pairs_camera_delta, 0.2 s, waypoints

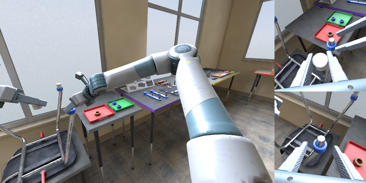R -335 82 613, -71 44 55, 45 -32 83, 70. L -434 50 512, 16 31 94, 98 7 -19, 36. Base. Camera 478, 0 -93 -36

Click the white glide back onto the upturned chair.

R: position x=+48 y=-30 z=-24 rotation rx=-0.1 ry=+0.1 rz=-0.2 | L: position x=+17 y=-6 z=+18 rotation rx=+0.0 ry=-0.1 rz=+0.0 grip=-36 | base forward=+0 left=+0 turn_left=+0.0
